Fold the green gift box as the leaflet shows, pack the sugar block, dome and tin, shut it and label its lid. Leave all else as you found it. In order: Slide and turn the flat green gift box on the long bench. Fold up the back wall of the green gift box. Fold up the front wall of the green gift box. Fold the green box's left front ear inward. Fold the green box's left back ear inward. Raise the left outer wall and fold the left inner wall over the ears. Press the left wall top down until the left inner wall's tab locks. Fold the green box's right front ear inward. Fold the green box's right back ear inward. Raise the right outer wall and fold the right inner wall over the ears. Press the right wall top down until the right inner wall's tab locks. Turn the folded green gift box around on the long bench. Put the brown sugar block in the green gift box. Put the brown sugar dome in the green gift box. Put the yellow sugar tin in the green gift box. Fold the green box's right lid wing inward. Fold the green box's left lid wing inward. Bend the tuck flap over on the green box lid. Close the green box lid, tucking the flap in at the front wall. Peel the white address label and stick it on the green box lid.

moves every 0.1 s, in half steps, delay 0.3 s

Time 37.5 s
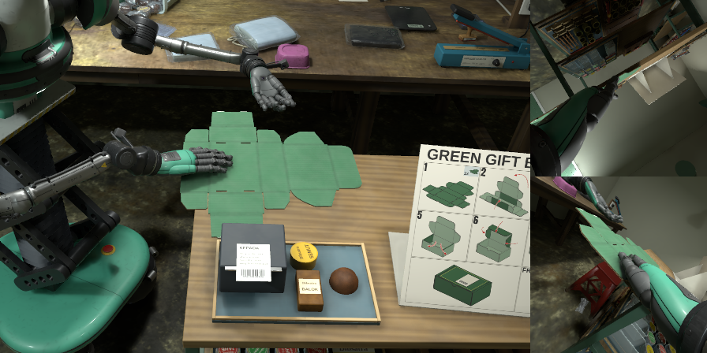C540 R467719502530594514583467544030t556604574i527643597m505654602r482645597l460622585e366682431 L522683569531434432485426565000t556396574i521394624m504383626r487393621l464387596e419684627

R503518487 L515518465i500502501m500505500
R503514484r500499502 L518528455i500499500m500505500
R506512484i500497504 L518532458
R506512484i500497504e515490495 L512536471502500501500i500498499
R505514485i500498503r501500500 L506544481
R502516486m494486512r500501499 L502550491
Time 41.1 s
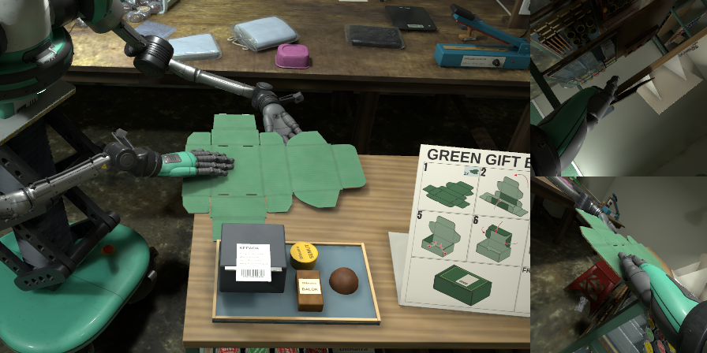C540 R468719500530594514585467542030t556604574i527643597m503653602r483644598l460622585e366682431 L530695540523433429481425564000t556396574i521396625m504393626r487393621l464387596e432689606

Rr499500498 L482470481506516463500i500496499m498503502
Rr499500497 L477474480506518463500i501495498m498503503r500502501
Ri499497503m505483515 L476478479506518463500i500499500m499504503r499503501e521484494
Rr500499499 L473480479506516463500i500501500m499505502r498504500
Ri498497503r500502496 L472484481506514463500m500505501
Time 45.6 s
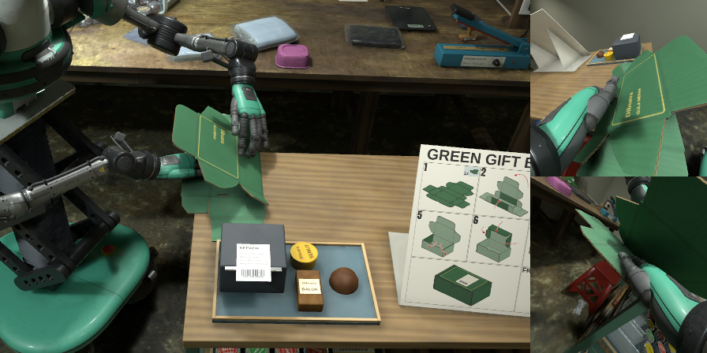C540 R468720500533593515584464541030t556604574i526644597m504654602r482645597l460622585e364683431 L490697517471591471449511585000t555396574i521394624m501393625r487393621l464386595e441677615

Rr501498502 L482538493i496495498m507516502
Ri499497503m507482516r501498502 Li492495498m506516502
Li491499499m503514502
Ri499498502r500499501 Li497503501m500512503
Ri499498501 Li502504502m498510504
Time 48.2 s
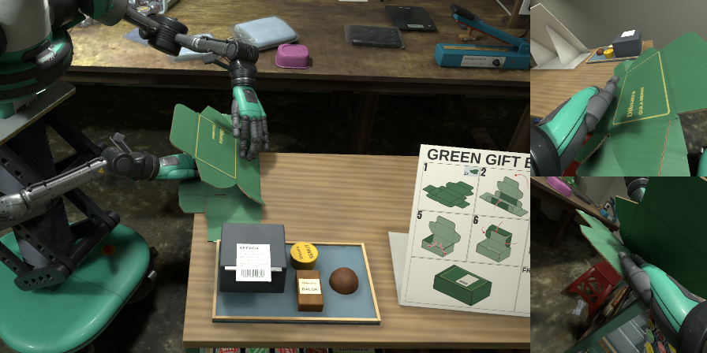C540 R467720500534593516583463541030t556604574i526643596m505653602r482645597l460622585e364683431 L490698517470591472448509585000t555396574i520393623m503389625r488393621l464386595e441677614

Rm504485514r500496504
Rr499497503 Li501513504m503516502
Ri499498502m503485514r499499500 Li499513504m500516502
Rr499499501 Li497513504m498516502
Rr499499501 Li496514504m497516502
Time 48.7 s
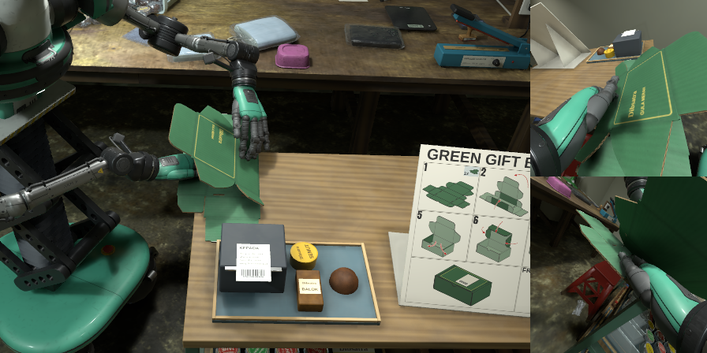C540 R467720500534593516583463541030t556604574i527643597m506653602r483645598l460622585e364683431 L491698517470591472448509585000t555396574i523393624m507390625r488393621l464386595e441677614

Rm503485514 Li497514504m497516502
Li499514504m498516502
Li502513504m499516502
Rm502485514 Li505513504m501516502
Li507512504m503516502
Li507511504m504516502
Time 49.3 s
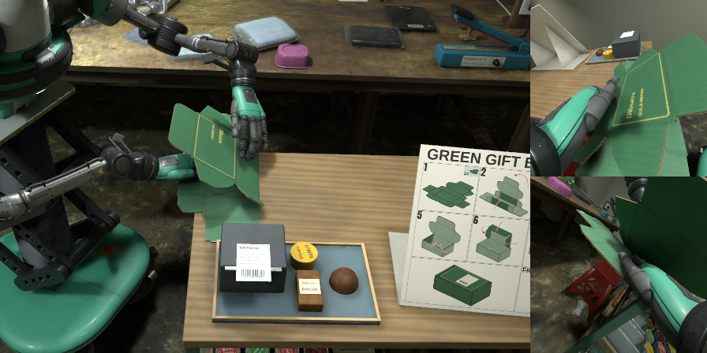C540 R467720500534593516583463541030t556604574i527644597m505653602r482645597l460622585e364683431 L490697517470591472449509586000t555396574i518394624m502391625r488393621l464386595e441677614

Li507511503
Ri500498503r500498502 Li506510503m502516502
Li505507502m501516502
Li503504502m499516502
Ri500497504 Li502502501m497516502
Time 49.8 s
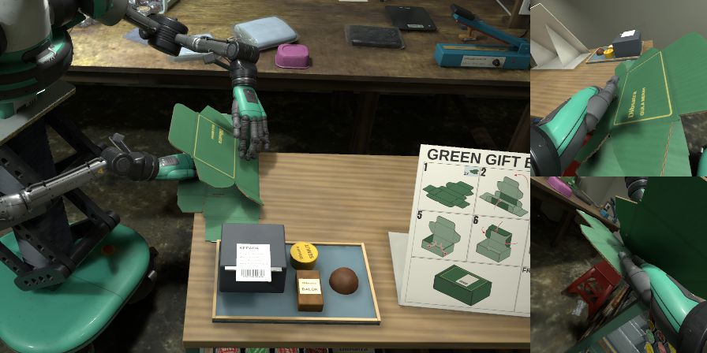C540 R467720500534593516583463541030t556604574i526644597m505653602r482645597l460622585e364683431 L491698517470591472448509585000t555396574i523394624m506391625r488393621l464386595e441677614

Ri500496504 Li500501500m496516502
Ri500495505 Li499502501m495516502
Ri501498502r501498502 Li499504501
Ri501499500m502486513r501499502 Li501503501
Ri501499500m502487512r501499502 Li504504502m499516502
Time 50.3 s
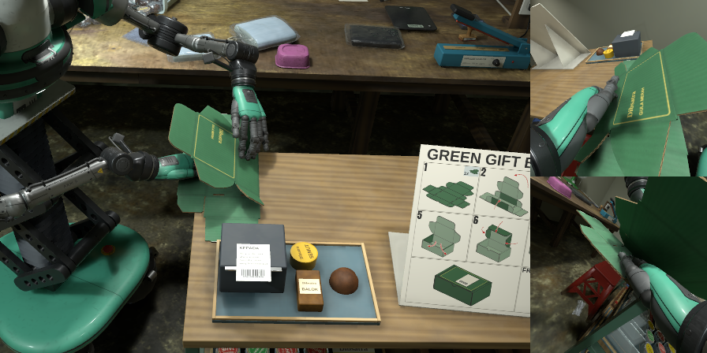C540 R467720500534593516583463541029t556604574i526643598m505653603r482645597l460622585e364683431 L490698517469591472449509585000t555396574i521392623m504390624r488393621l464386595e441677614

Ri501499500r500499501 Li506503502m500516502
Ri501499499r500500501 Li508504502m502516502
Ri501499499m502488512 Li508507502m503515502
Ri501499499 Li508508503m503515502
Ri501499499 Li506512504
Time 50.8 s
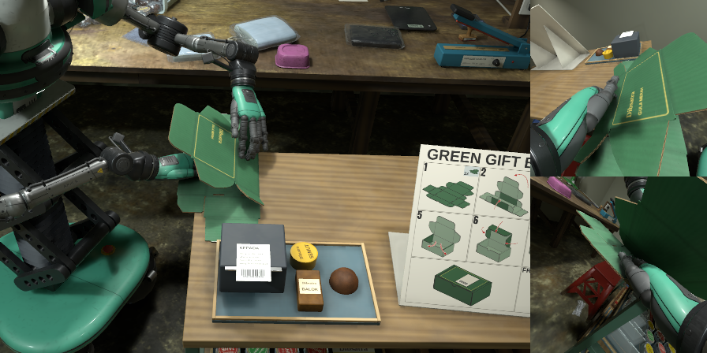C540 R467720500534593516583463541029t556604574i527643598m505652603r482644598l460622585e364683431 L490698517470591472449509586000t555396574i520392623m503390624r488393621l464386595e441677614

Ri501500498m502488511r501498502 Li504509503m500514503
Ri501500497 Li502512504m498514503
Ri501501496 Li500514504m496513503
Rm501487512r500499501 Li498515504m495514503
Ri501501497 Li498516504m495514503
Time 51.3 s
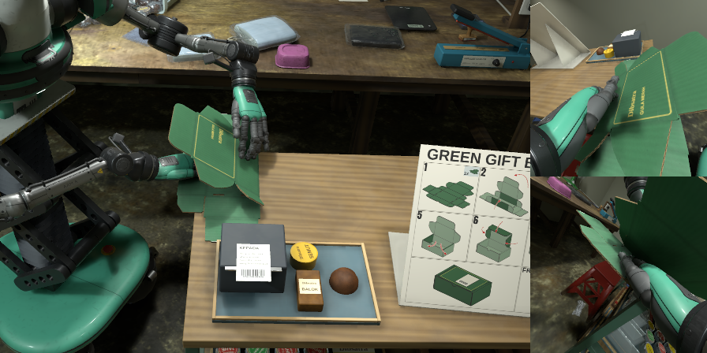C540 R467720500534593516583462541030t556604574i527644597m505653602r483645598l460622585e363683431 L490698517469591472448509585000t555396574i523392623m506390624r488393621l464386595e441677614

Ri500501500 Li499513504
Rr500498502 L489532501i502510503m498514503
Rm501486514 L489522504507502519500i504509503m501514503
Ri499498504r500497503 L491508508500498527500i506511504m504514502
Ri499498503 L492496509497496531500i507511504m506516502
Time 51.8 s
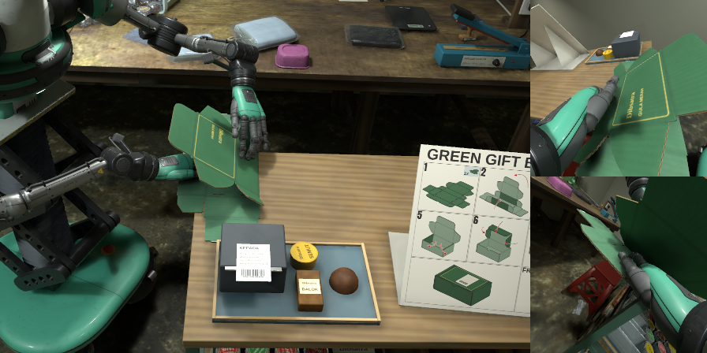C540 R467721500534593515583463541031t556604574i528645593m505654601r482646596l460622585e364683431 L490697517470591472449509586000t555396574i519393624m501391624r488393621l464386595e441677614

Ri499499501 L494486510494496532500i507510503m507516502
Ri499498502 L504484511488494538500i503506502m506514501
Rm501486514r500497503 L515484513483490544500i498496499m503508500
L522484514481486547500i492493498m498499500
Ri500498503m501485514r500497504 L524486515481484547500i494490497m493489499
